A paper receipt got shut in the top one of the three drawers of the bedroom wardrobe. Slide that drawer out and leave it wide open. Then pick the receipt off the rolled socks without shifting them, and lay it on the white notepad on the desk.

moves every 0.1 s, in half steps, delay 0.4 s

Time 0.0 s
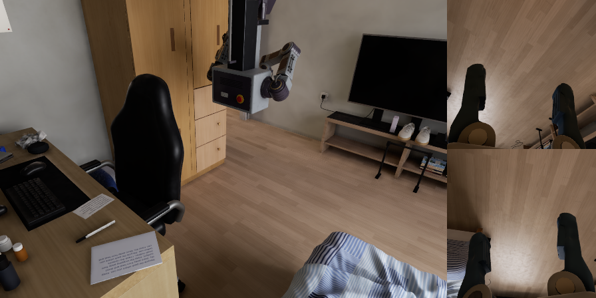C528 R568639698500600500528500596072e593556651 L501640759505600502542496591072e513546713

hold
R500496500 L500496500
R500484500e500484500 L500484500e500484500
R500466500e500466500 L500466500e500466500
R500448500e500450498 L500448500e500450498
R500438502e498442496 L500438500e498444494
R500440500e498444498 L500440500e498444496
R500442500e500446498 L500444500e500446498
R500446500e500448500 L500446500e500448500
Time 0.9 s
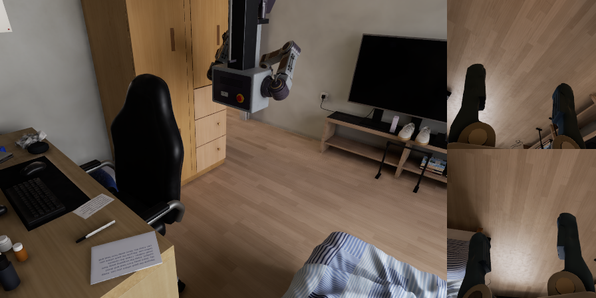C528 R568637698500600500528500596072e593554651 L501637758505600502542496591072e512544712

R500448500e500448500 L500448500e500448500
R500450500e500448500 L500448500e500448500
R500450500e500450502 L500450500e500448502
R500458500e502452504 L500458500e502452506
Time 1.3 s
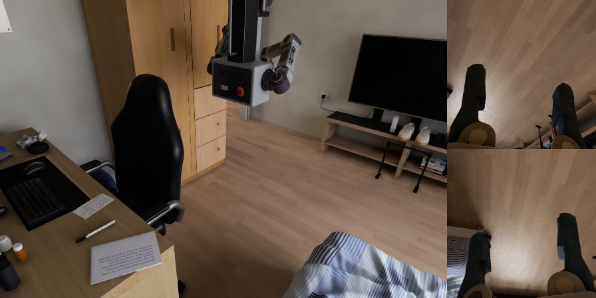C528 R568626698500600500528500596072e593544650 L501627759505600502542496591072e512534712

R500472500e502466506 L500474500e502466508
L500488500
hold
hold
